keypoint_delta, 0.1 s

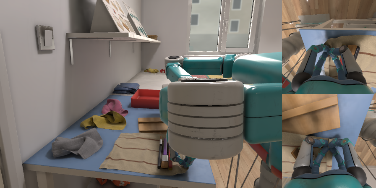R 172 362 702, 0 100 0, 57 0 -82, 7, tips 0 -12 116, 6 0 113, 0 9 114, -9 0 115. L 129 346 523, 15 99 -3, -81 11 -57, 0, tips 0 1 116, 8 0 120, 0 -8 120, -8 0 120. Base. Camera 371, 0 24 97, 100 0 0

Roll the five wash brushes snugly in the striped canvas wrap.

R498500498503500495496500506t500507498i491500497m500489496r512500495 L500500500t500494495i476500483m500523483r524500482 B500500500
